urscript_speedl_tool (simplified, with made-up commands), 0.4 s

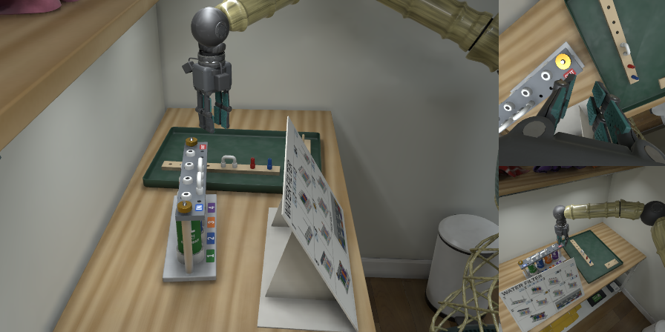R -89 520 1187, 0 100 0, 78 0 63, 32. Base. Camera 1557, 0 48 88, 100 0 0

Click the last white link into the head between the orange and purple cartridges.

speedl(in_tool([0.102, 0.116, 0.082, 0.00, 0.01, -0.73]), a=5)
rq_move(182)
set_base([0.000, 0.000, 0.000])
